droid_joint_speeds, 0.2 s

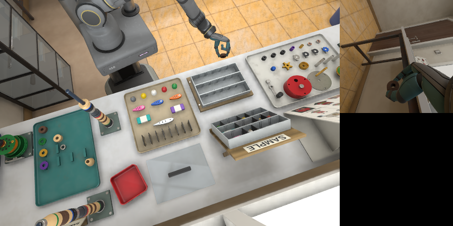R joints -66 63 15 91 61 -58 -70, 308 481 678, 60 -11 -79, 54 78 31, 15, tips 13 20 104, 12 56 105, 6 38 53. Torso joints 445. Base. Camera 731 8 1419, -34 11 -93, 46 89 -6

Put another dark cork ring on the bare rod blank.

[0.00, 0.01, 0.00, -0.01, 0.00, 0.00, -0.01, 1.00, 0.000, 0.000, 0.000, 0.000, 0.000, 0.000, 0.000, 0.000, 0.000, 0.000, -0.080, -0.287, 0.00]
